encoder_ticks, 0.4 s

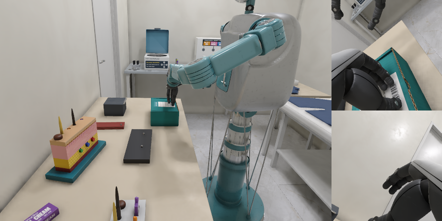R joints -17 41 -39 128 -90 -55 109, 380 -201 983, 88 4 -47, 47 -11 87, 59, tips 15 10 125, 21 84 126, 4 84 125. L joints 69 22 -94 101 61 -45 5, 382 -47 897, 0 0 -100, -21 98 0, 26, tips 15 -26 124, 21 -67 125, 4 -67 125. Torso joints 369. Base. Camera 451 1059 1293, -3 -93 -37, -100 2 3
1860,2510,1600,3503,1021,1420,3287,59,15,10,125,21,84,126,4,84,125,2835,2299,984,3202,2738,1533,2110,26,15,-26,124,21,-67,125,4,-67,125,369,0,0,2048

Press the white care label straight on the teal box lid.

1860,2511,1600,3504,1021,1420,3287,60,15,10,125,21,84,126,4,84,126,2859,2318,998,3243,2755,1505,2123,57,15,-9,124,21,-86,124,4,-85,125,369,0,0,2048
